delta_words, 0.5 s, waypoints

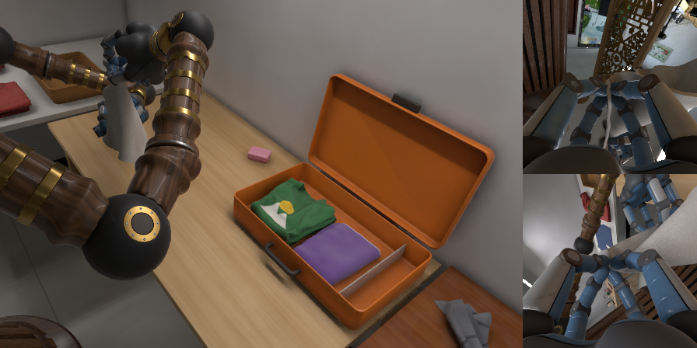R -303 406 896, -70 51 51, -31 43 -85, 4, tips 0 -14 175, 14 1 174, -5 10 174, -9 -4 172. L -353 594 910, -8 -10 -99, 46 88 -13, 6, tips 0 13 174, 12 -2 173, 2 -12 174, -11 3 173. Base. Camera 850, 5 61 79, 100 -8 0

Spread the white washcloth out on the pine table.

R right 0 close 4t500514491i477499485m505478484r517504487 L right 0 close 6t500487492i479502487m498521486r520497486 B500500500
